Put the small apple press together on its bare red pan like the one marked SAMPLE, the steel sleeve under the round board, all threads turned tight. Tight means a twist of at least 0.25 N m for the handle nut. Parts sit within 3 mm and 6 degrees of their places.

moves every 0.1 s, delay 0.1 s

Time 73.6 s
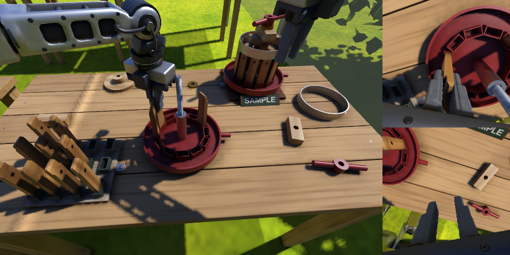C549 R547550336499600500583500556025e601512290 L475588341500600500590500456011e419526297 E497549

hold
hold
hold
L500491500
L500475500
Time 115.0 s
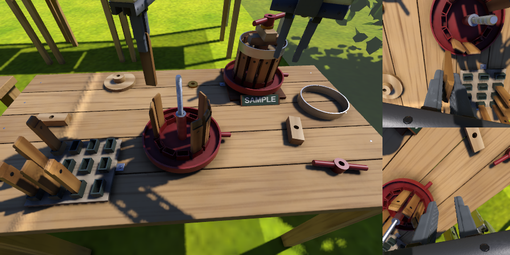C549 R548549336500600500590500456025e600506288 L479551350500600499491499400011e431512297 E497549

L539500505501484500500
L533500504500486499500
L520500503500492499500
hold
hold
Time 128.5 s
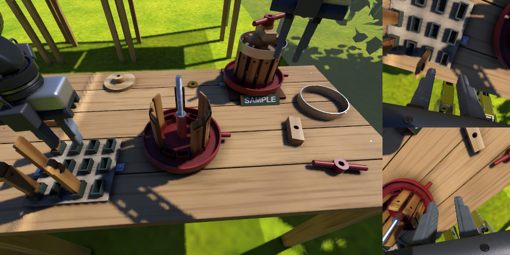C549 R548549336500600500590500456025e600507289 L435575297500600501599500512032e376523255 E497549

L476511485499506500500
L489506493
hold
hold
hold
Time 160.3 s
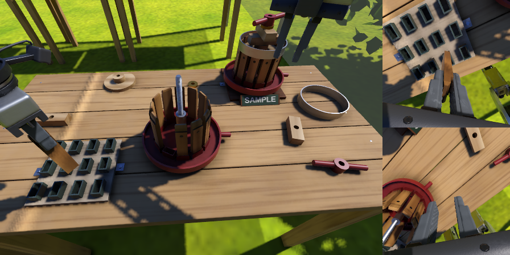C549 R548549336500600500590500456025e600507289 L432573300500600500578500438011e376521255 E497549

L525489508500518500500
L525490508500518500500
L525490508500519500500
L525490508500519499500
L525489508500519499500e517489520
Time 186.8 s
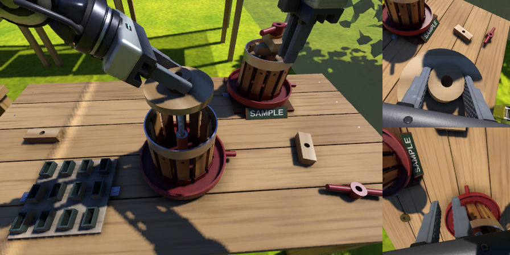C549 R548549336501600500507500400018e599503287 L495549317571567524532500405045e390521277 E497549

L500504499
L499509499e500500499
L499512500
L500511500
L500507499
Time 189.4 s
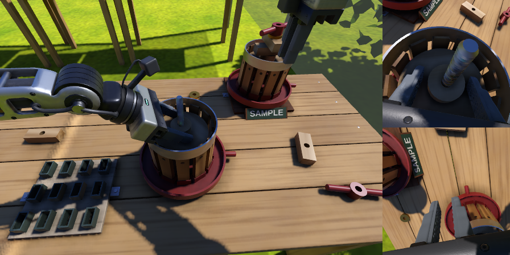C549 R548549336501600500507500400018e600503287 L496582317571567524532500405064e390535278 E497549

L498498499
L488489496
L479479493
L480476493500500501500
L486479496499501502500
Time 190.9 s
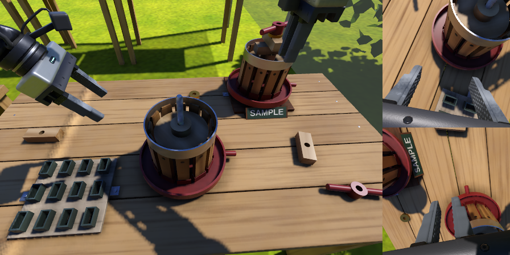C549 R548549336501600500507500400018e600503287 L444570323549587511521500402070e377527258 E497549

L461502509498502508500e499496497
L473502506499502506500e500496499
L474502506499502506500e501499502
L468504508499502507500
L459512510499503509500
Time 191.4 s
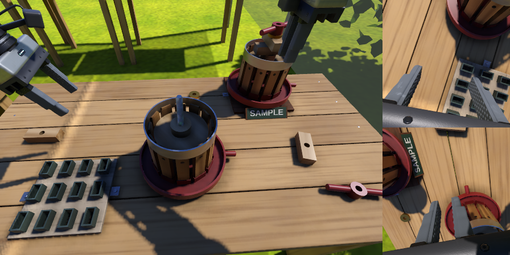C549 R548549336501600500507500400018e599503287 L426571327538592506517500401070e376526258 E497549

L453519511499504511500
L453526511499504512500
L455533510499504512500
L459538509499504512500
L462541508499503512500
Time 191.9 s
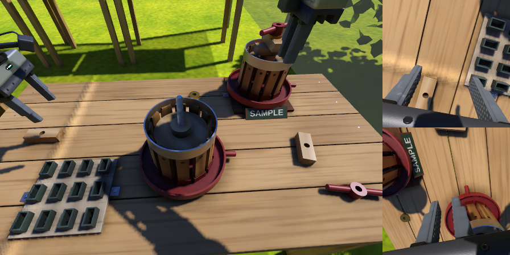C549 R548549336501600500507500400018e600503287 L402586332518598502509500400070e378529261 E497549

L464542509500503511500
L465541508500504511500
L469537507500503509500e506508510
L474530506500502506500e506506509
L485516504500501504500
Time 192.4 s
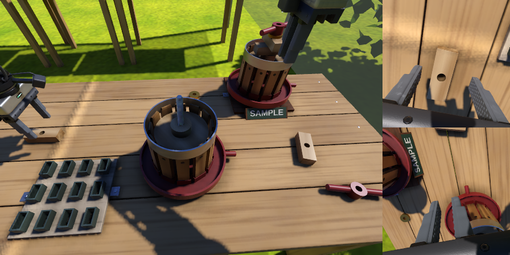C549 R548549336501600500507500400018e600503287 L384607336502600500503500400070e381534266 E497549

L495505501
hold
hold
L499509501
L499517501
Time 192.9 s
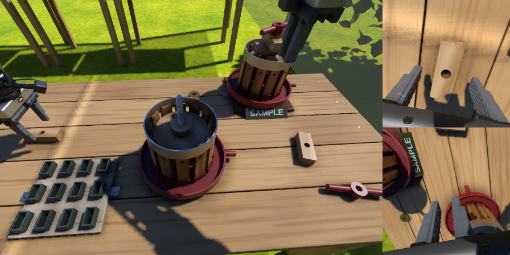C549 R548549336501600500507500400018e599503287 L383609337500600500503500400070e381535267 E497549

L499521500
L499518500
L500512500
L500506500
hold
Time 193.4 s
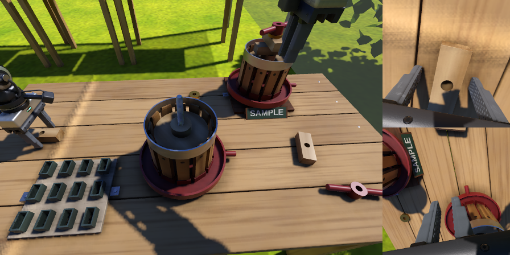C549 R548549336501600500507500400018e599503287 L382617336500600500503500400070e383538268 E497549

hold
L500500500500499500460
L500500500500499500460
L500500500500500500460
L500500500500500500460
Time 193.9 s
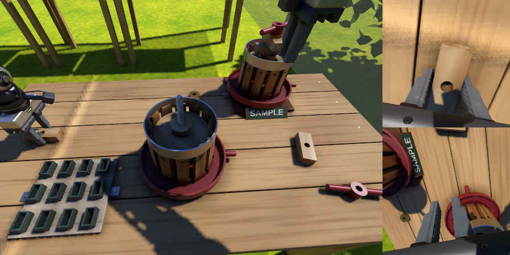C549 R548549336501600500507500400018e599503287 L382617336500600500504500400035e383538268 E497549

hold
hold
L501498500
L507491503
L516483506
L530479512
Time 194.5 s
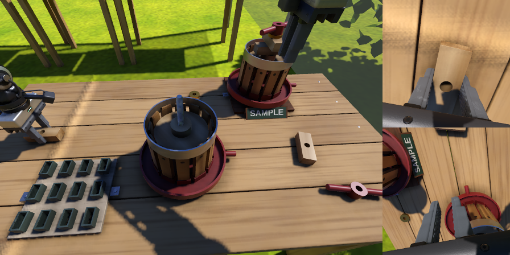C549 R548549336501600500507500400018e600503287 L386614338500600500504500400035e383537269 E497549

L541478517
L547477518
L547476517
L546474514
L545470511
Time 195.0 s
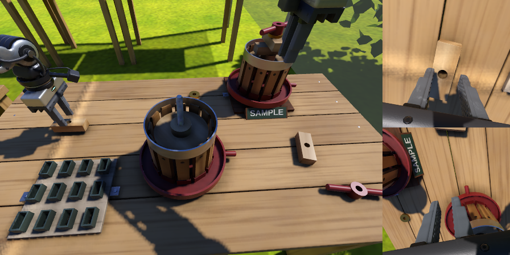C549 R548549336501600500507500400018e599503287 L409601347500600500504500400000e390532278 E497549

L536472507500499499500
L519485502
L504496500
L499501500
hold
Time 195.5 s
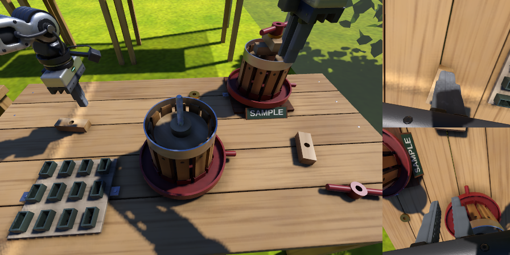C549 R548549336501600500507500400018e600503287 L419593348500600500505500400000e393529281 E497549

L500500500500500500540
L493505500500502500540
L483513499500504500540
L478517499500505500540
L480515499500505500540
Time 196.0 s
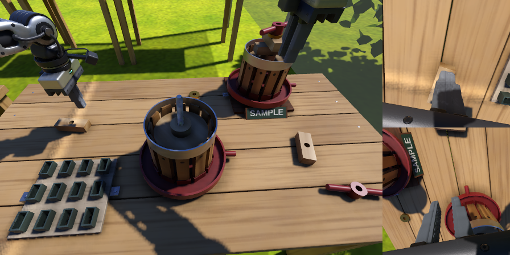C549 R548549336501600500507500400018e600503287 L413598348500600500500500400000e392532280 E497549

L483514499500504500540
L484513499500504500540
L482515500500504500531
L478517499500504501500
L482514499
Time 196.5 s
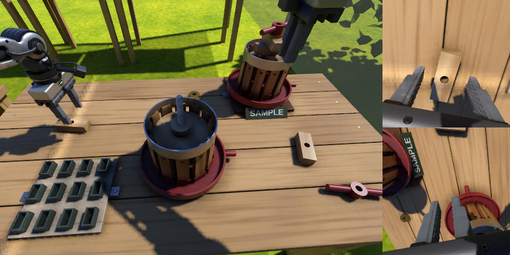C549 R548549336501600500507500400018e599503287 L403606348500600500492500400070e391535278 E497549

L491507499
hold
hold
L500501501
L499508501
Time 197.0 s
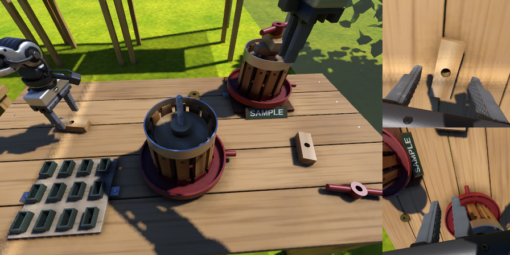C549 R548549336501600500507500400018e600503287 L401608348500600500492500400070e390536278 E497549

L499517500
L499521499
L500519500
L500513500
L500506500
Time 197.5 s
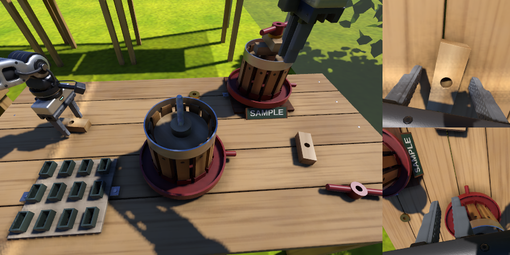C549 R548549336501600500507500400018e599503287 L400617347500600500492500400070e392540279 E497549

hold
hold
L500500500500500500460
L500500500500500500460
L500500500500500500460
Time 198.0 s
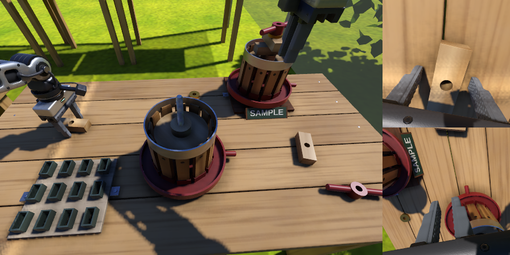C549 R548549336501600500507500400018e599503287 L400617347500600500492500400035e392541279 E497549

L500500500500500500462
L501498501
L507491502
L516482505500499500500
L531477510
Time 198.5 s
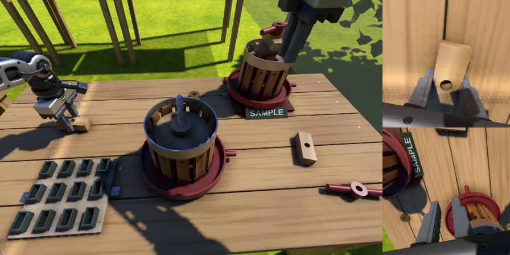C549 R548549336501600500507500400018e600503287 L405612349499600500493500400035e393539280 E497549

L543476513500498500500
L548475513
L547473512500498499500
L545469509500498499500
L542466505500498500500e517482513
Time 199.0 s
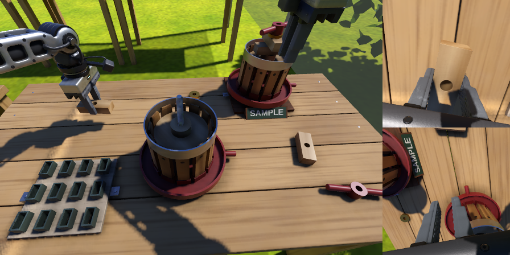C549 R548549336501600500507500400018e599503287 L427599355500600500496500400035e402533288 E497549

L539461501e515478509
L537459498500498500500
L534458495
L534456492500498500500
L533457488
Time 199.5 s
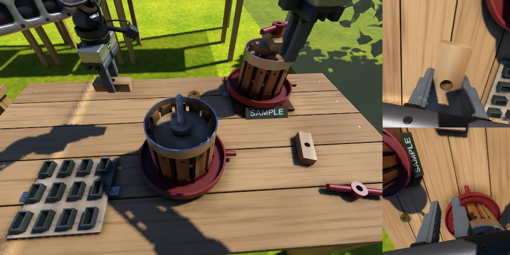C549 R548549336501600500507500400018e599503287 L447577353500600500499500400035e409522292 E497549

L532459484500499499500
L531462480500498499500
L528466478
L521475481499499500500
L515484486
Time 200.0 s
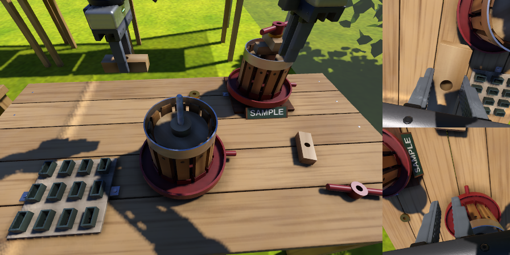C549 R548549336501600500507500400018e599503287 L462558344500600500502500400035e413512292 E497549

L516486484500499500500
L521483478500499500500
L530483470500498500500
L537488465
L540497464500498500500
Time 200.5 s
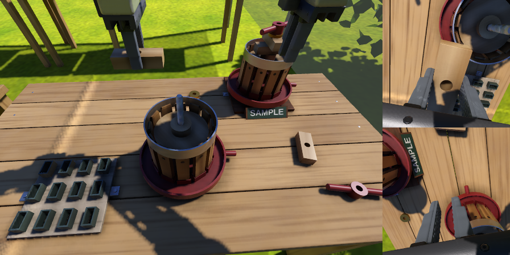C549 R548549336501600500507500400018e599503287 L478550328500600501505501400035e416507292 E497549

L540504465e518492504
L537509469499499499500
L530510475499499500500
L517507486
hold
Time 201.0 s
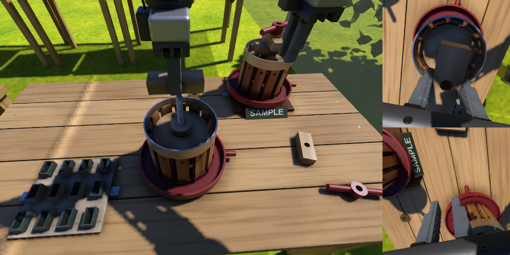C549 R548549336501600500507500400018e599503287 L493554316499600500507500400035e425505294 E497549

L500500500500500499500
hold
L500500500
L499505500
L499510500
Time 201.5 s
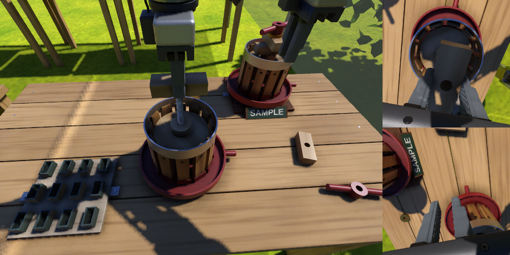C549 R548549336501600500507500400018e599503287 L493555316500600500507500400035e425506294 E497549

L499513500
L500515500
L500522500
L500530500
L500533500
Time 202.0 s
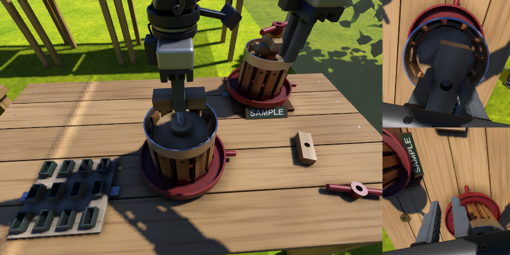C549 R548549336501600500507500400018e599503287 L493565316500600500507500400035e424511296 E497549

L500531500
L500523500
L500515500
L500508500
hold
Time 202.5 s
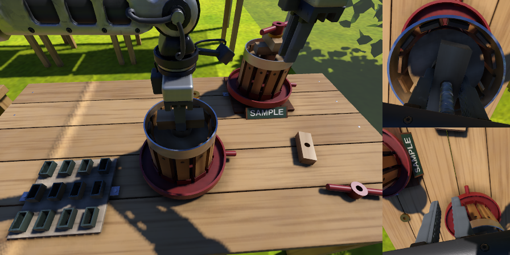C549 R548549336501600500507500400018e599503287 L493576316500600500507500400035e424516297 E497549

hold
L500501500
L500502500
hold
L500502500500500500517
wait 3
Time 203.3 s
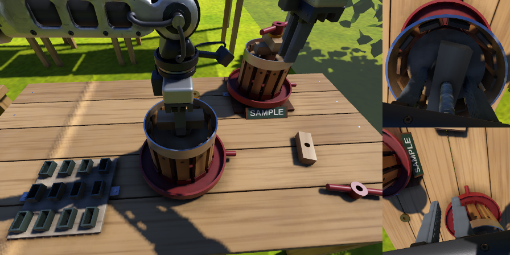C549 R548549336501600500507500400018e599503287 L493577316500600500507500400052e424517297 E497549

L500498500
L500486500
L498473500
L487469498
L474471497e476484488
